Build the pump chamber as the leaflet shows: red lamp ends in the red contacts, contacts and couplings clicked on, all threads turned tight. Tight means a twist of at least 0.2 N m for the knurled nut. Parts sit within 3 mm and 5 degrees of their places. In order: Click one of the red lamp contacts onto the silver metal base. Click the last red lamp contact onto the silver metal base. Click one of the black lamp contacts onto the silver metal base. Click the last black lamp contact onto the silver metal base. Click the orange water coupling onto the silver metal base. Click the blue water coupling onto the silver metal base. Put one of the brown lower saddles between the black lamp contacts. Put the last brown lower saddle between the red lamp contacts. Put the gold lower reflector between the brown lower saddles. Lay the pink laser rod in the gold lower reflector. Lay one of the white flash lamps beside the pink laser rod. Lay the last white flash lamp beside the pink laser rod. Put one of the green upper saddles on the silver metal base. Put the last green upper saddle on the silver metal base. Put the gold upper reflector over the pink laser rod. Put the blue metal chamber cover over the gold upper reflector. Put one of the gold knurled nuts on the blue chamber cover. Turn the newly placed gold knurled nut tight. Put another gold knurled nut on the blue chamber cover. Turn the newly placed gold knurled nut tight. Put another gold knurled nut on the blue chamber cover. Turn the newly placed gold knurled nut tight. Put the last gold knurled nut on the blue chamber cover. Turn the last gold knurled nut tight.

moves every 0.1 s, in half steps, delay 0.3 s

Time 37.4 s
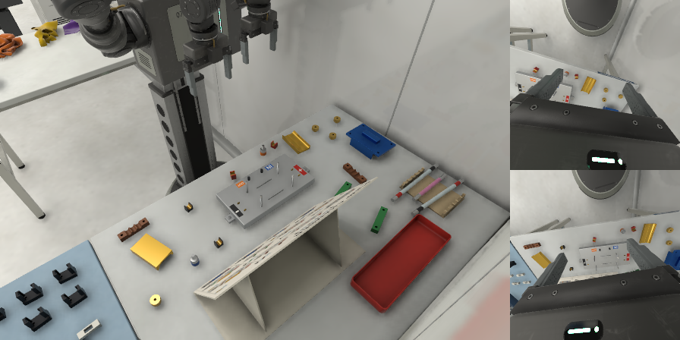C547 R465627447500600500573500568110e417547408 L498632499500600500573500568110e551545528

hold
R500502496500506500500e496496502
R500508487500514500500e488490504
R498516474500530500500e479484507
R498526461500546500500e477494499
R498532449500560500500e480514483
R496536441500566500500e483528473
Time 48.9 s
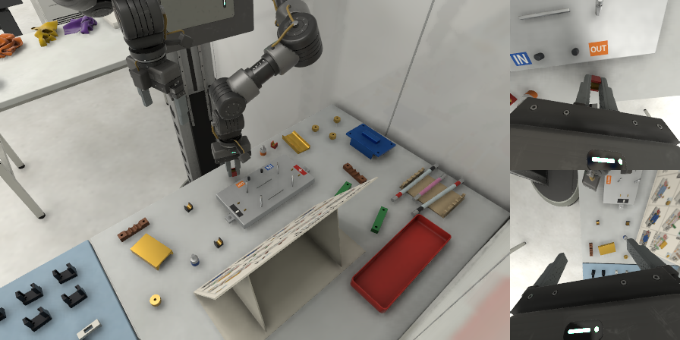C547 R444615401500600500580500441110e385525397 L477692427500600500405500468016e526592449

L579464488503486501500
L595484487501486502500
L604496489500484500500
L608500491500484500500
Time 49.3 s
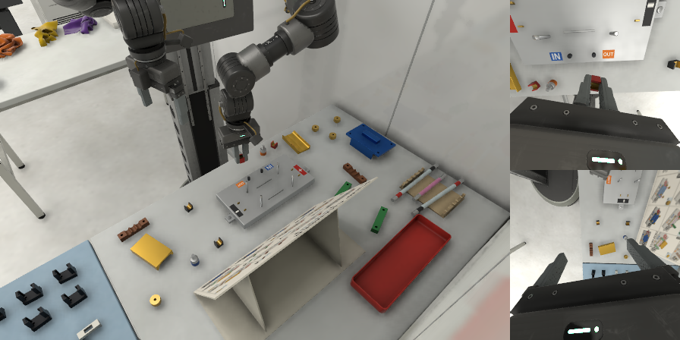C547 R444615401500600500580500441110e385525397 L487677426500600500409500459016e538582451

L605504495500484500500
L597518497499484498500
L584534497499486498500
L564550498500488500500e527526522
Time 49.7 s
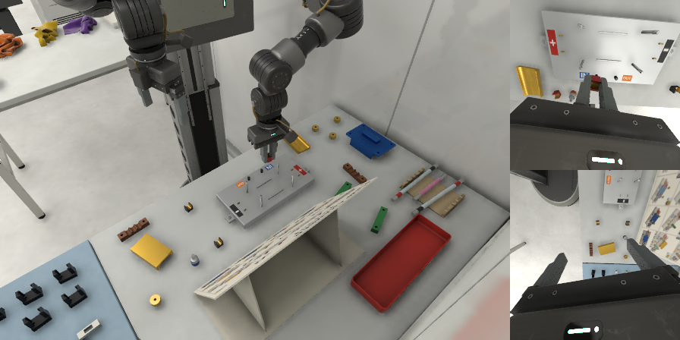C547 R444615401500600500580500441110e385525397 L510676423499600500414500448016e554581459

L545560499500490500500e511532512
L521548498
L507528501
L501512502
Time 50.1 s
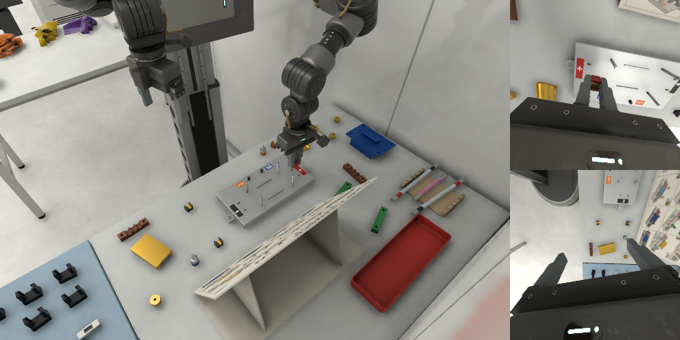C547 R444615401500600500580500441110e385525397 L526684423499600500420500440016e560586463

L500504500
L500500500500498500500
hold
hold
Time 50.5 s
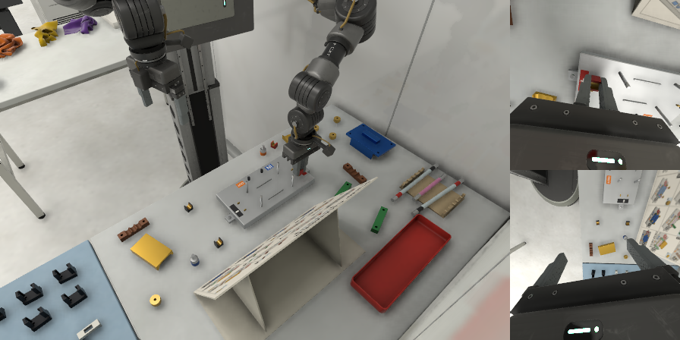C547 R444615401500600500580500441110e385525397 L528690423500600500421500439016e560589464

L500508500
L503516501
L501524502
L500526500
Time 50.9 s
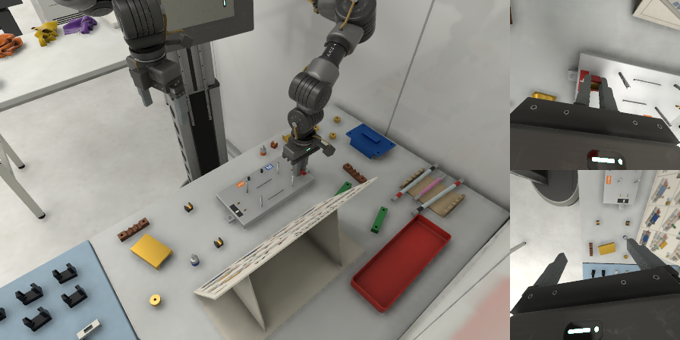C547 R444615401500600500580500441110e385525397 L528690423500600500421500438016e559589464

L500518500
L500514500
L500506500
L500496500
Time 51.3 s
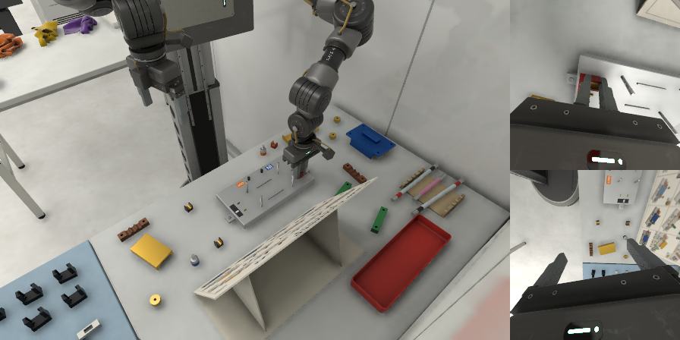C547 R444614402500600500580500441110e385525397 L528693423500600500421500438016e559591464

L500494500
hold
hold
hold
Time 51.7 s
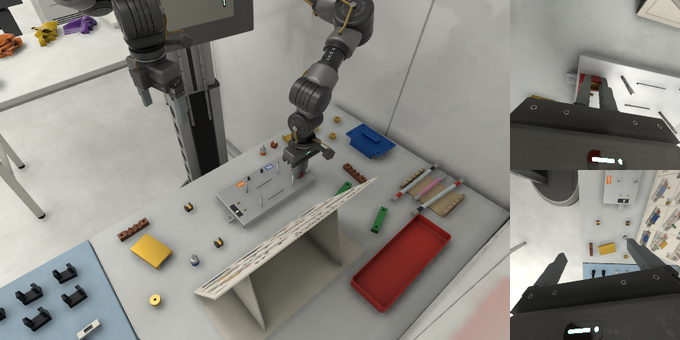C547 R444615401500600500580500441110e385525397 L528693423500600500421500438016e559591464

L500496500500500500512
L500498500
hold
L500500500
